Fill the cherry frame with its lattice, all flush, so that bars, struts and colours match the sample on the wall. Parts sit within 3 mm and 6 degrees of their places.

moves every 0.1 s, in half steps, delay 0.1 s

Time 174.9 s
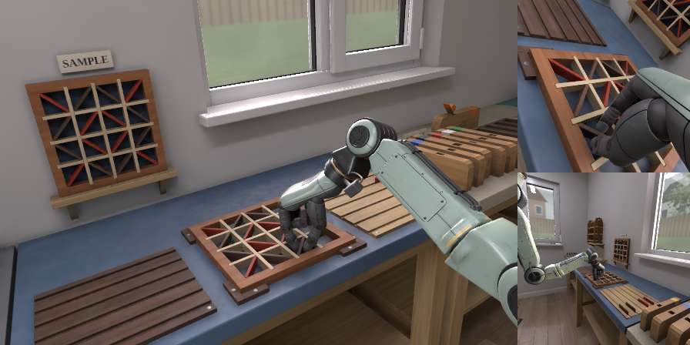C521 R515607415495600499408495539001t519541648i522569650m508554576r487551568e582579334

R500484500i499504500m500499506r500498506
R499476502m500499505r500497508
R503472503500502500500m500499508r500498508
R516472518500508500500m500500505r500499506
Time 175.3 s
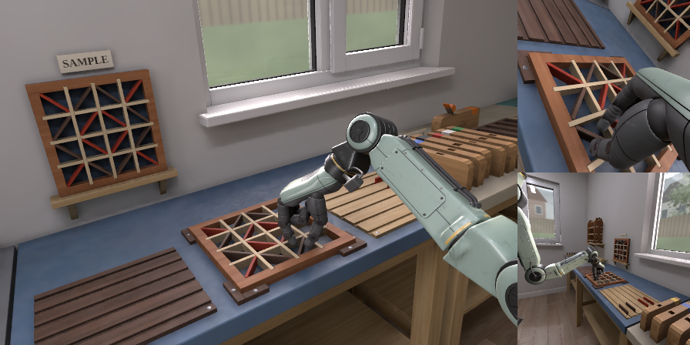C521 R515604415495600500408495539004t519539648i521573650m508553580r487549573e582578335

R532478537500514500500m499501505
R548484557500516500500m499500503
R559488571502518501500m500500503
R563490577502520501500
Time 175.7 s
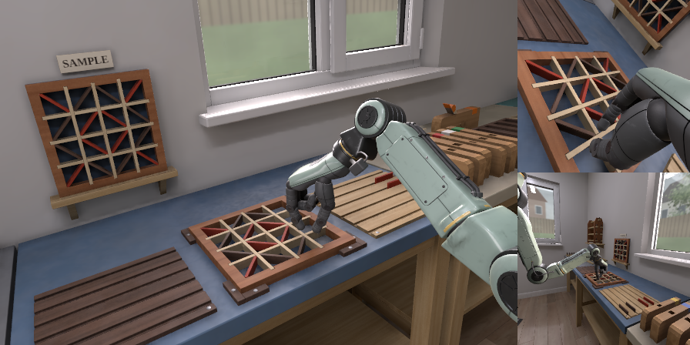C521 R523599425494600500413495548005t519539648i521574650m508553587r487548579e583577341

R563492577500520500500m500500502
R564494575500520500500m500500502r500500501
R564494575503522499500
R564496575503522499500
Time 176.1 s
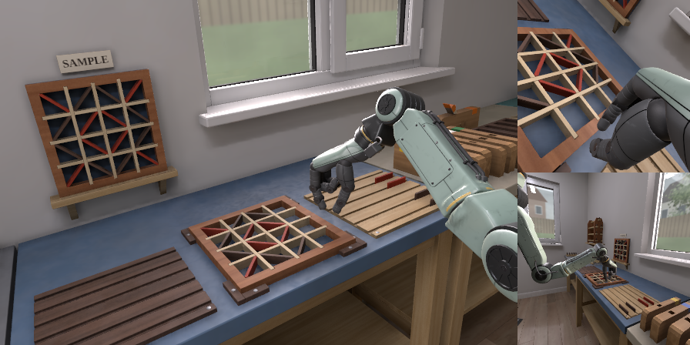C521 R536597440493600501420494560005t519539648i521574650m508553589r487548579e584575348

R564498575502520501500
R563498577502520501500
R561498576503520499500
R563500577503520499500
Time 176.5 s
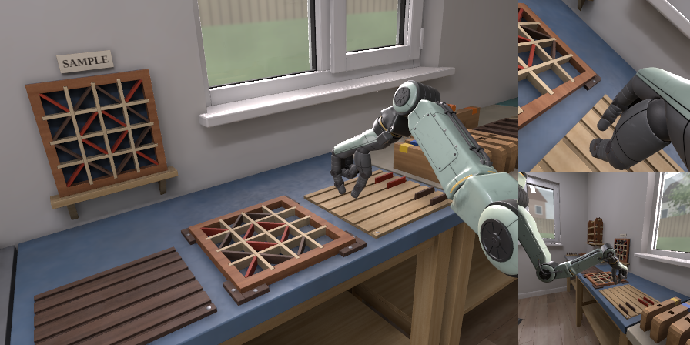C521 R550597457493600503431493572005t519539648i521574650m508553590r487548580e587572357

R564502575503520499500
R564502575503520499500
R561502576502522501500
R561504576502522501500
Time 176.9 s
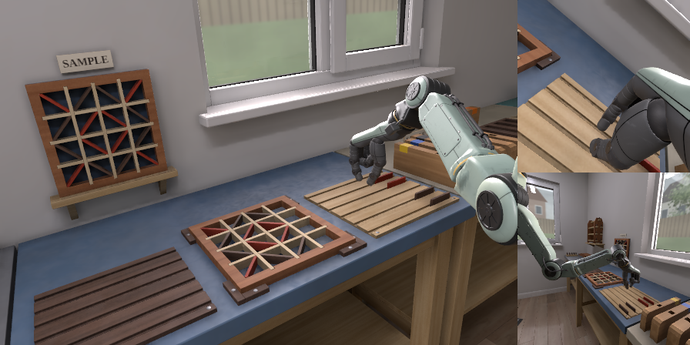C521 R565597474494600504442493581005t519539648i521574650m508553590r487548580e591567367

R562506574503520499500
R558508568503518499500
R550510560504518500500
R534510543504512500500
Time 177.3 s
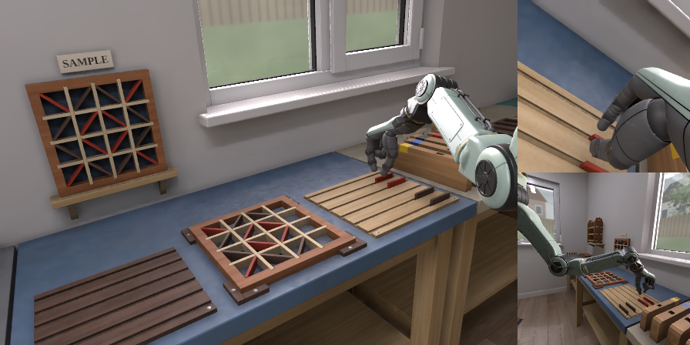C521 R580599492494600505457492590005t519539648i521574650m508553590r487548580e596558380

R518510525503506499500
R507508509
hold
R498500499
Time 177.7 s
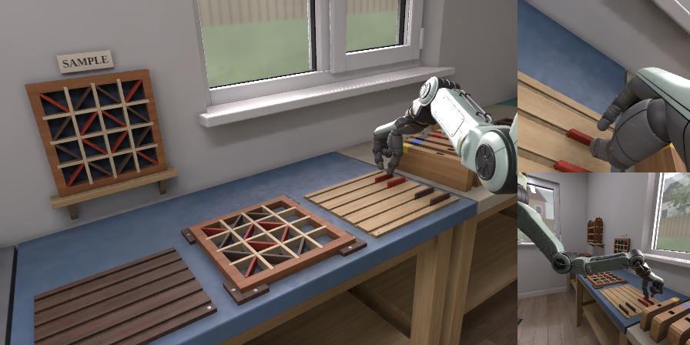C521 R584600497494600507461492592005t519539648i521574650m508553590r487548580e597556382

hold
hold
hold
R500514500496500498500
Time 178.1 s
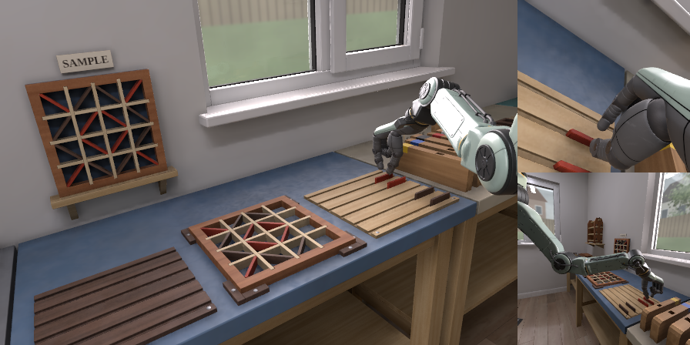C521 R584600497494600507461491592005t519539648i521574650m508553590r487548580e597556382

R500526500495500496500i500498500
R500524500t500504500i500495500
R498520499
Ri501495500
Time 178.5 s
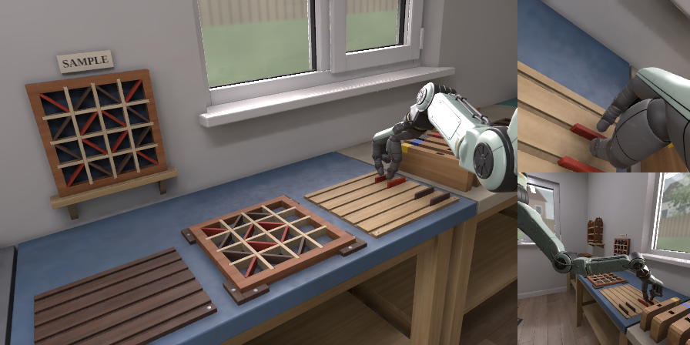C521 R584606497496600505461494592000t519542648i521570650m508553590r487548580e596555382

Rt500503500i501495500
Rt500503500i501495500
R500500500t500501500i500497500
R500492500t500503499i500495498m500500499r500500499
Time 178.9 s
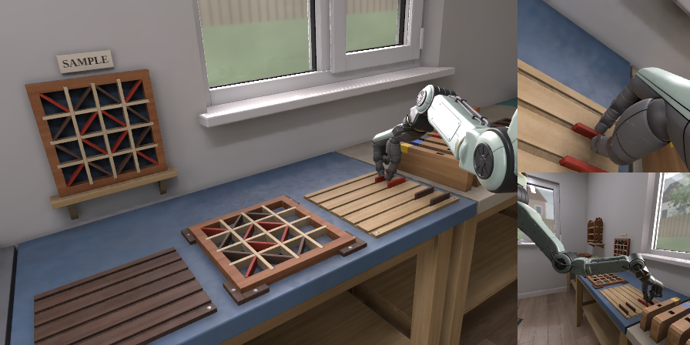C521 R584606497496600505461494592000t519543649i522567651m508553590r487548580e596556382

R501482498t501508497i501491496m500500496r500500497
R500468500t501512496i502488495r500500496
R496462498500498500500m500500496r500500496
R478468491500490500500m500500496r500500496
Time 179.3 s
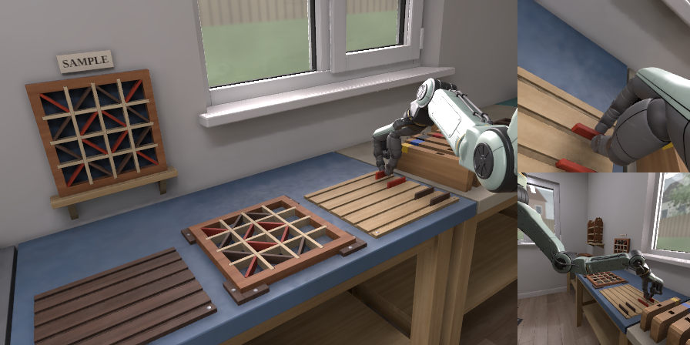C521 R584600496496600505460494592000t519544648i522565650m508553586r487548576e596555383

R457480479499482502500t502511497m500500496r500500497
R431488469497478501500m500500496r500500497
R414492462498476499500m500500496r500501497
R407494458500474500500
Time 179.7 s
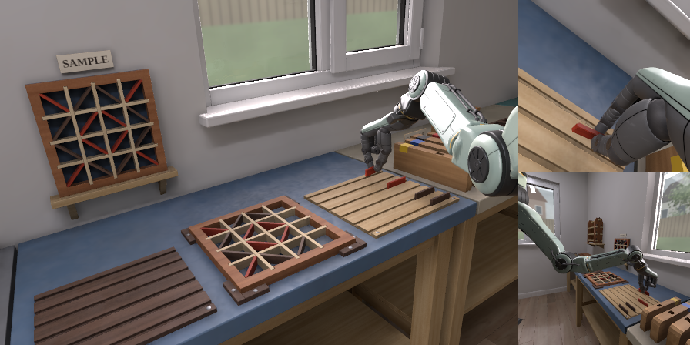C521 R569596490495600504447494584000t519544648i522565650m508553580r487548572e592557381

R407498458500474500500m500500497r500501497
R409500459499474502500m500501497r500501497
R409500459499474502500
R409502459499476502500
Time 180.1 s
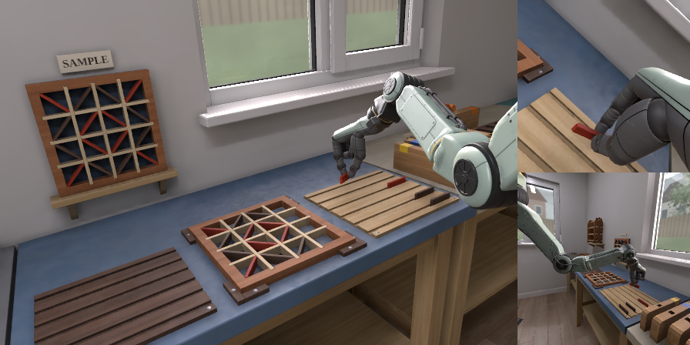C521 R551596482495600503433494574000t519544648i522565650m508554577r487550569e587559378

R407504458497474501500m500500499r499502499
R407504458499474502500
R409504459500476500500
R409508457500474500500
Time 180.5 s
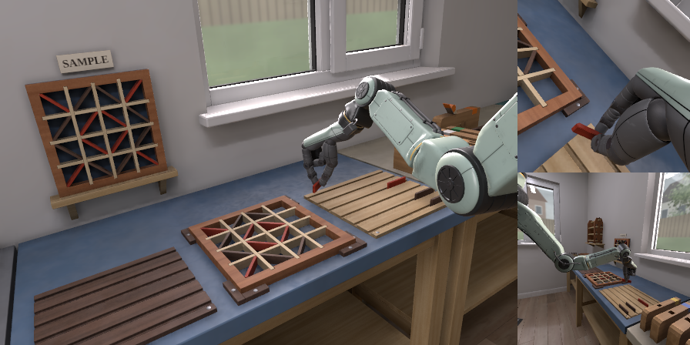C521 R530597473494600502420494559000t519544648i522565650m508554576r486552567e580560376

R409508459499474502500
R416510462499476502500
R429510468499480502500
R449510476499486502500
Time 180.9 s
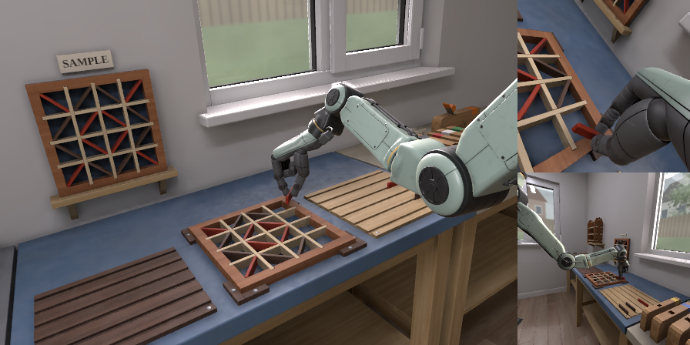C521 R511599464494600501410494543000t519544648i522565650m508554576r486552567e572559375

R471510488
R487506495500498500500
hold
hold
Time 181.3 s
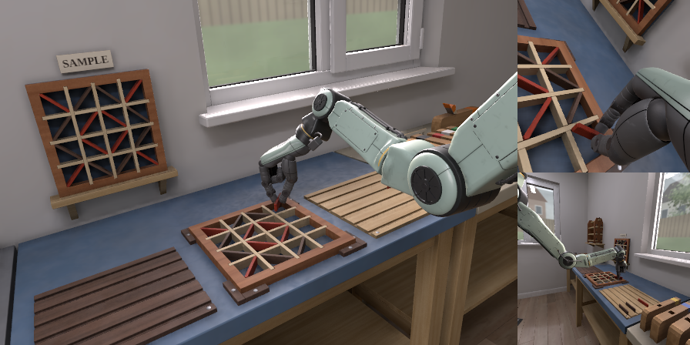C521 R505601462494600500408495538000t519544648i522565650m508554576r486552567e569558375

hold
R500500500506502496500
R499500502513504490500
R498502499512502492500
R500506496509500495500
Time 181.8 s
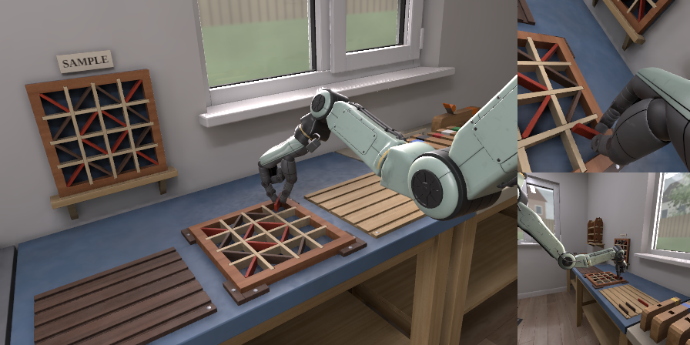C521 R505601462498600505408496540000t519544648i522565650m508554576r486552567e568559373

R499506493
R498504495500500500500
R499504497495500502500
R502506501490500502500
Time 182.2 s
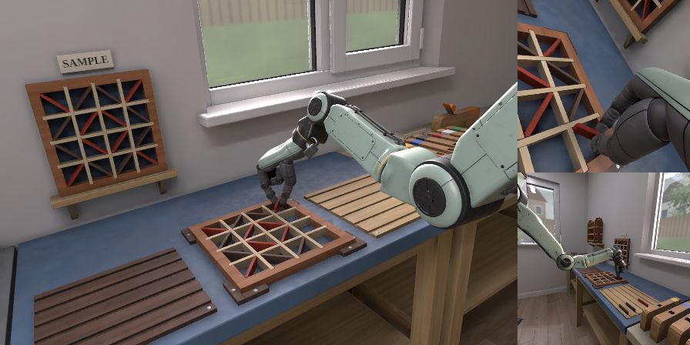C521 R505602461500600508408496539000t519545648i522565650m508554576r486552567e568561371

R502512505488500502500
R500518504488500503500
R501520503
R501516503
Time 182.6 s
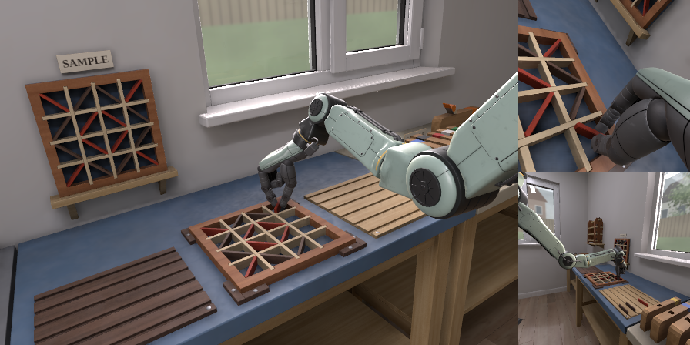C521 R505605462498600500408498540000t519545648i522565650m508554576r486552567e568558375

R502510501500500500500
hold
hold
R500500500t501506498i501494498
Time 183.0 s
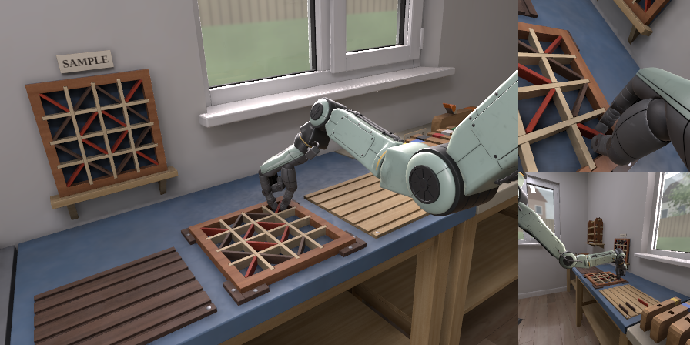C521 R505607462497600499408498540000t519545648i522565650m508554576r486552567e568558375

Rt499500500i500499500
Rt500499500i500501500
hold
Rt500499500i500501500
Ri500501500
Rt500495500i499504500
R500498500t500496500i499505499
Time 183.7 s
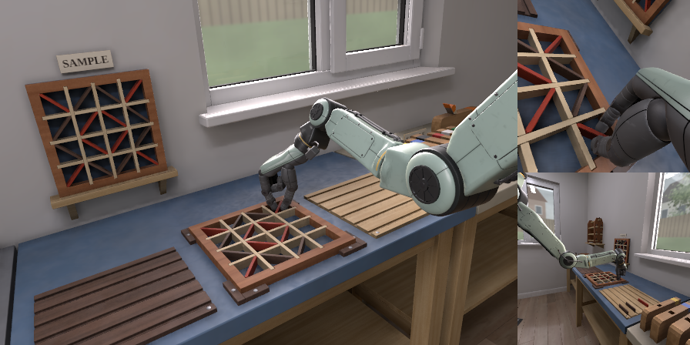C521 R505607462497600499408498540000t519542648i522568650m508554576r486552567e568558375

R500492500m500500501r500499501
R500484500t501500500i500503500m500497504r500498506
R500476500m500499509r501497508
R504468502i500501501m500499506r501497508
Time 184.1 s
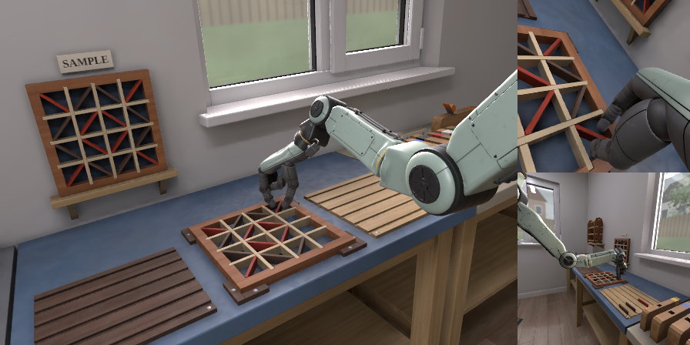C521 R505605462497600499408498540004t519539648i521573650m508552579r486550571e568558375

R523470501500508500500m500500504r500499506
R547478502500516500500t500499500m500500503r500500504
R573484503499518502500
R593486507500520500500m500500503
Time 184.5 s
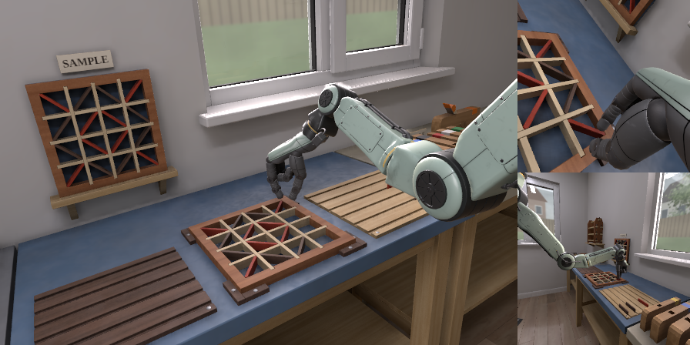C521 R512599462497600500412497547004t520539648i521573650m508552585r486548579e570559374

R600492505500522500500m500500503r500500501
R600494505500522500500
R600496505500522500500m499501502
R599496507500522500500
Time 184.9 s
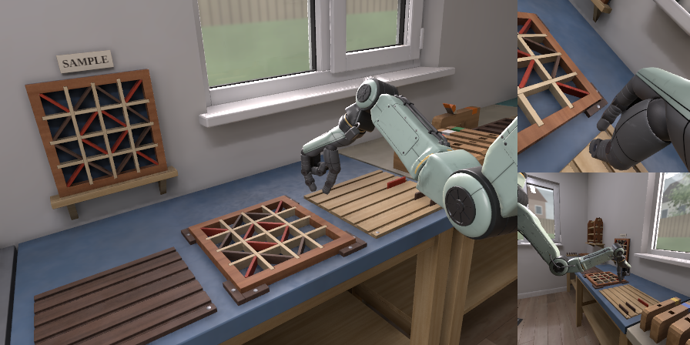C521 R535597464496600501421496561005t519538648i521573650m508552588r487548580e580565369

R599498507500522500500
R599500507500522500500
R597500506500522500500
R598500504501522498500
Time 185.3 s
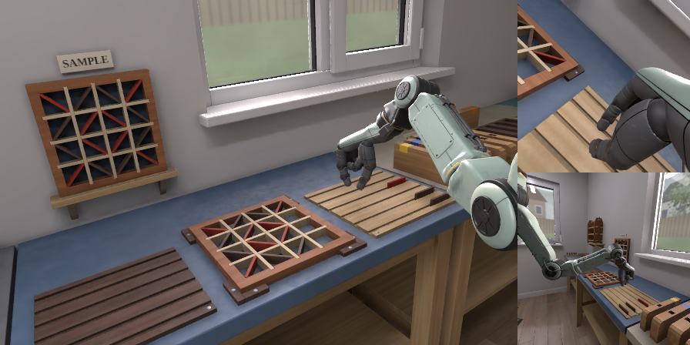C521 R557596465495600502432495574005t519538648i521573650m507553589r487548580e588568364

R600502505501522498500
R599504507500522500500
R597506506500522500500
R597508506501522498500
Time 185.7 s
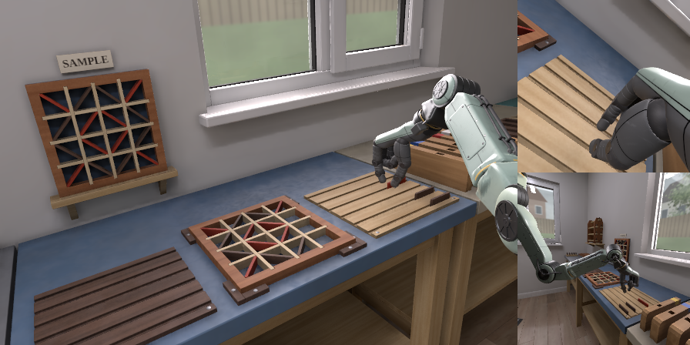C521 R579597466495600503446495584005t519538648i521573650m507553589r487548580e595570361

R591510506501522498500
R578510505500518500500
R555512504500512500500
R532512502501506498500
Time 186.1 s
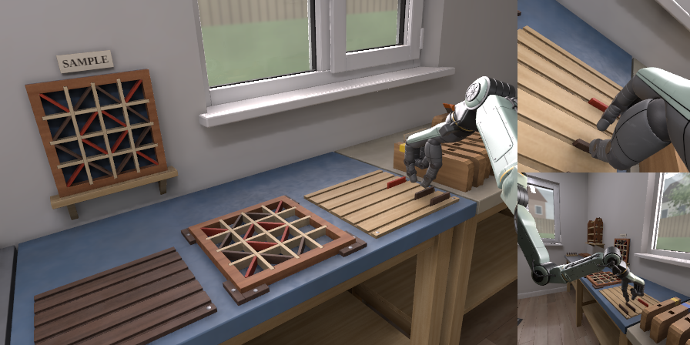C521 R598599467495600504459494591005t519538648i521573650m507553589r487548580e600570359

R513508501
hold
hold
hold
hold
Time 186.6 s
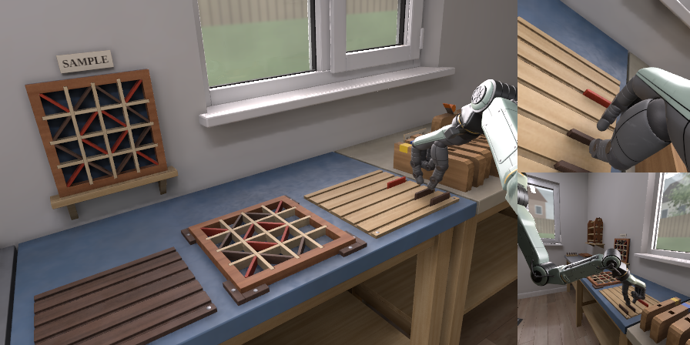C521 R601601467496600504460494592005t519538648i521573650m507553589r487548580e602570359

R501512498
R501524498t500501500i500498500
R501526498t500504500i500494500
R500520500
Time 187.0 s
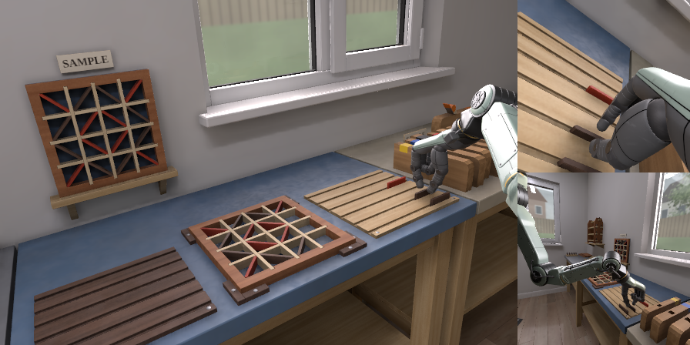C521 R601604467496600504460494592004t520539648i521572650m507553589r487548580e601571358

Rt500504501i501494500
R500502500t500503500i501494500
Rt500504500i501494500
R500500500t500502499i500497499
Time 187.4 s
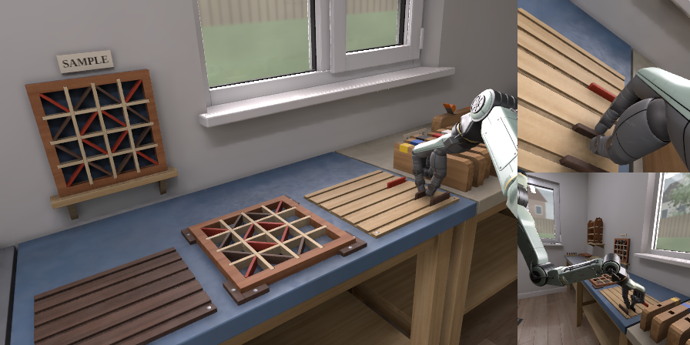C521 R601606467496600504460494592000t520543649i522566651m507553589r487548580e601571358

R500492500t500507498i501493497m500500499r500500499
R500482500t501512496i502489495m501500496r500500496
R500468500t501514496i502486495
R496462498500502500500m500500496r500500496
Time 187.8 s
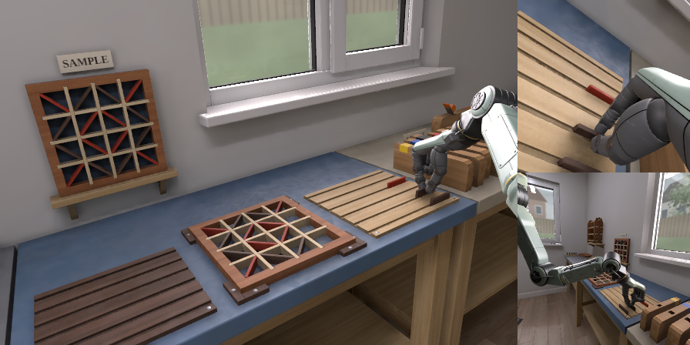C521 R601603467496600504460494592000t519544648i522565650m508553587r487549577e601571358

R476468494500510500500m500500496r500500497
R451480488500518500500t502512496m500500496r500500497
R423488483500522500500m500500496r500500497
R403492478500524500500m500500496r500501497
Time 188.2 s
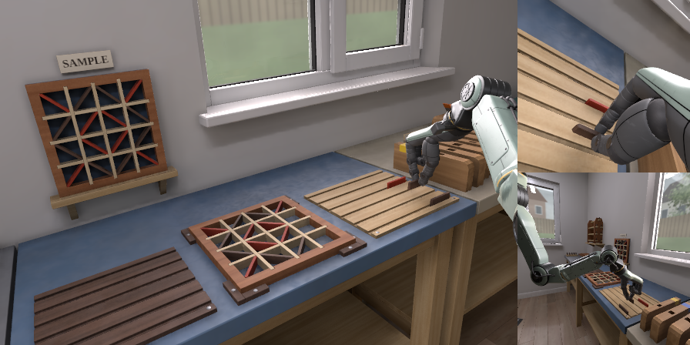C521 R593597466496600505470494595000t519544648i522565651m508553582r487549573e599572357

R395496475500526500500
R395498475500526500500m500500497r500501497
R397498476500526500500
R397500476500526500500m500501498r500501497
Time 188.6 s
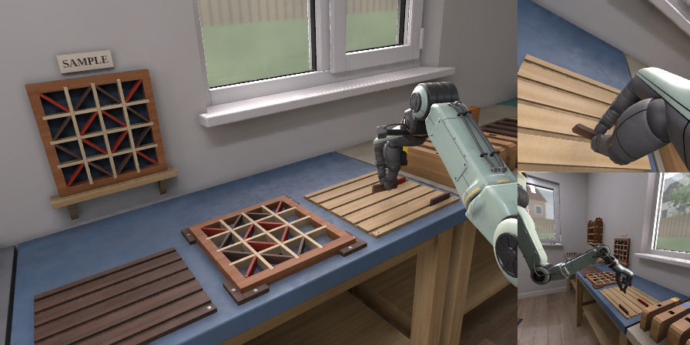C521 R570596460498600506489494599000t519544648i522565651m508553578r487550570e589575350

R398502474500526500500
R397502476499526502500
R397502476499526502500
R397504476498526499500m500500499r500501500
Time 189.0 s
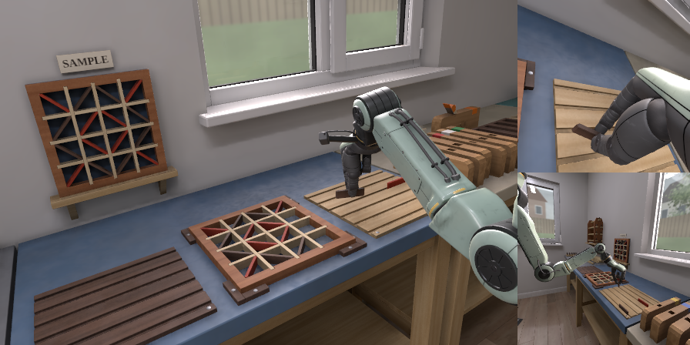C521 R547596455499600506510494599000t519544648i522565651m508554577r487551568e580575347

R397508476498526499500
R399508477500526500500
R405510479500524500500
R417510480499522502500
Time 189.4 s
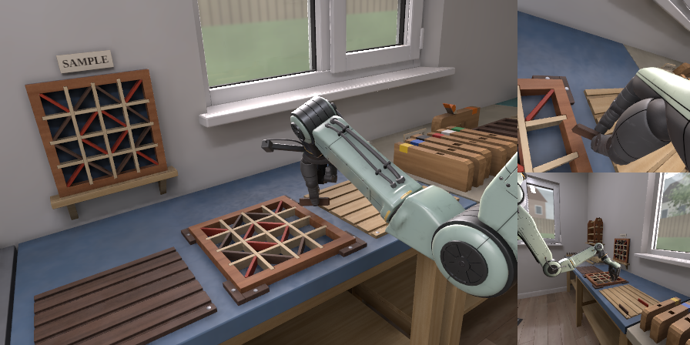C521 R522598450501600506532494595000t519544648i522565651m508554576r487551568e565571351

R443510487499514502500
R468510493500506500500
R486506496
hold
